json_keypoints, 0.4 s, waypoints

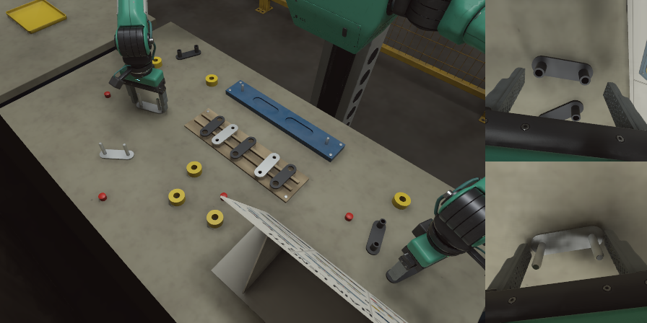R 609 -266 24, 0 -1 -100, 40 -91 0, 90. L 546 545 61, 0 0 -100, 92 -40 0, 97. Base. Camera 987 446 742, -45 -40 -80, -68 73 2
{"right": {"points": [609.6, -265.0, 143.9, 587.0, -215.4, 23.6, 631.5, -316.1, 24.2]}, "left": {"points": [547.0, 545.9, 180.9, 600.1, 522.1, 60.7, 492.8, 568.8, 61.0]}, "base": [0.0, 0.0, 0.000]}

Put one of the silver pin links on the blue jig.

{"right": {"points": [609.6, -264.8, 149.0, 592.8, -228.6, 28.8, 625.6, -302.7, 29.2]}, "base": [0.2, 0.1, 0.000]}
